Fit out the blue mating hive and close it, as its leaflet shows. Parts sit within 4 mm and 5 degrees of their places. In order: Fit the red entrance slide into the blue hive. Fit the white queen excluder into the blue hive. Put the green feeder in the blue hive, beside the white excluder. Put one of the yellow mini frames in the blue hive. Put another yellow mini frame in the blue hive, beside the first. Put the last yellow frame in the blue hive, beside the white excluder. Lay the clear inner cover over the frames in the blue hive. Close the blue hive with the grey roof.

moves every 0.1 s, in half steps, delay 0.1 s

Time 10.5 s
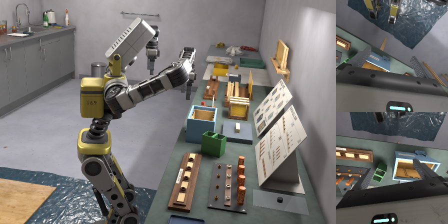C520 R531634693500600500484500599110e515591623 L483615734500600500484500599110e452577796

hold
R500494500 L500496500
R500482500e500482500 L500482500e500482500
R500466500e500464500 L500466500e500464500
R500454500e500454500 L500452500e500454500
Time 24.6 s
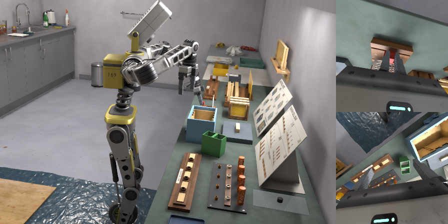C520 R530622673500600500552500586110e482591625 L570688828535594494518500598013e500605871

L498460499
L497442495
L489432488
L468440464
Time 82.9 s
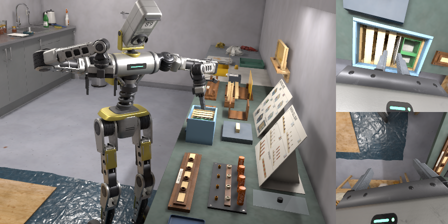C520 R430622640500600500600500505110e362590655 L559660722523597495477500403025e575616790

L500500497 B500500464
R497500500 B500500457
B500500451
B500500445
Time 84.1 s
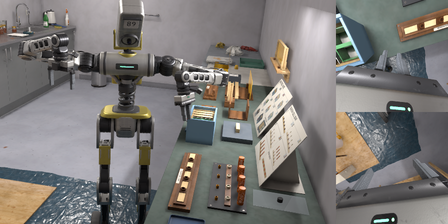C520 R377622666500600500588500453110e325591716 L529660669517597484431500428025e576617717

B500500415
B500500415
B500500416
B500500417
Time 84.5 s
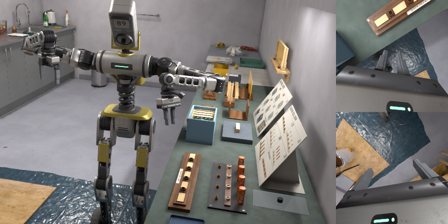C520 R358622687500600500574500432110e320591748 L506660652512597480415500448025e564617686

B500500419
B500500421
B500500424
B500500429
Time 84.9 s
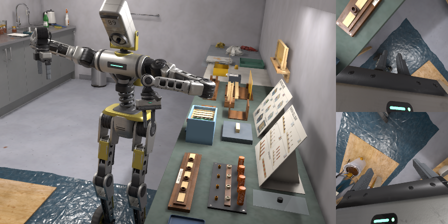C520 R345622711500600500555500417110e324591779 L481660641507597478405500469025e546617661

R501500498 B500500433
B500500438
B500500443
L502500501 B500500450
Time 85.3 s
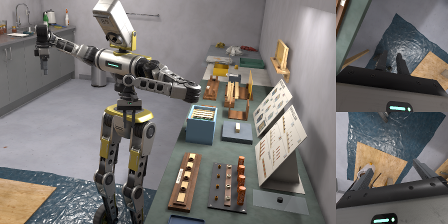C520 R340622732500600500538500407110e331591802 L459660637503597477401500489025e527617644

B500500456
B500500462
L501500498 B500500469
B500500477
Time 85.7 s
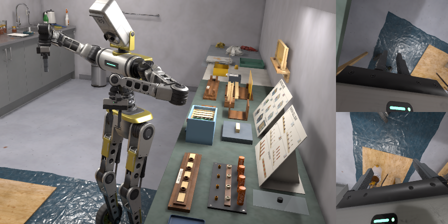C520 R338622746500600500526500403110e338591816 L445660637500597476400500501025e515617636

R500500497 B500500484
L503500500 B500500491
B501500499
B503500506
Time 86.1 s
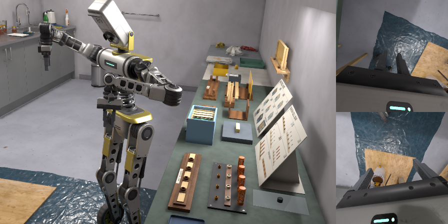C520 R338622750500600500522500402110e340590819 L441660637499597476400500505025e511616635

B506500511
B509500517
B513500523
R500500497 B516500529
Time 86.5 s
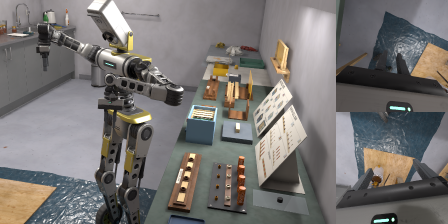C520 R336622744500600500526500403110e334590811 L443660635500597476400500502025e514616635

R500500497 B520501534
B522501540
L501502498 B525501545
B528501550
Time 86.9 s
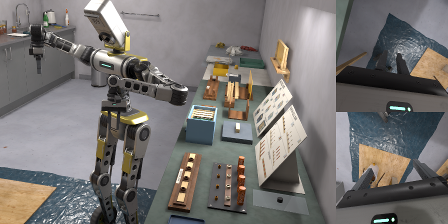C520 R331622725500600500536500407110e321590790 L449660629502597476400500491025e521616637

B531502555
R500500497 B533502560
L501500498 B535502564
B537502567
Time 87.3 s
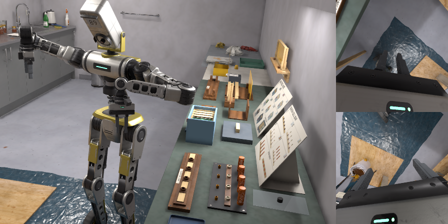C520 R328622696500600500551500414110e307590756 L461660621506597477403500474025e530616641

B539503571
L500500500 B541503575
R501500498 B543503578
B545503580
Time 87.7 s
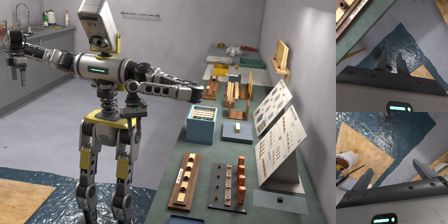C520 R331622658500600500569500427110e297590712 L477660613511597479411500454025e541616648

B546503582
B546504584
B547504585
B548504586
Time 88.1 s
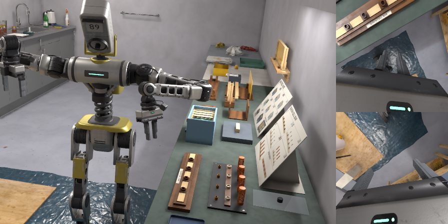C520 R347622612500600501586500449110e299590660 L500660609516597483427500431025e550616659

B548504587
B548504587
B548504587
B548504586
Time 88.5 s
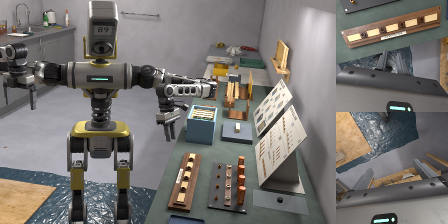C520 R369622578500600501595500470110e314590608 L518660610520597487445500417025e557616672

B547503585
B546503584
B545503582
B544504579
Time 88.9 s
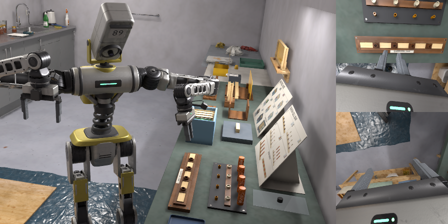C520 R406622545500600501600500498110e340590563 L540660618523597493471500404025e560616686

B542503576
B541503574
B539502571
B537502567
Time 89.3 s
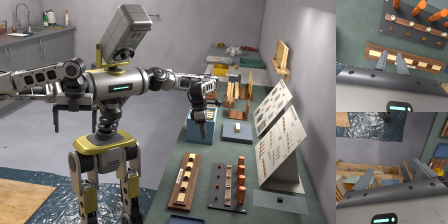C520 R441622527500600500598500520110e373590530 L556660628524597498493500400025e560616699

B534502562
B532502558
B530502553
B527501549
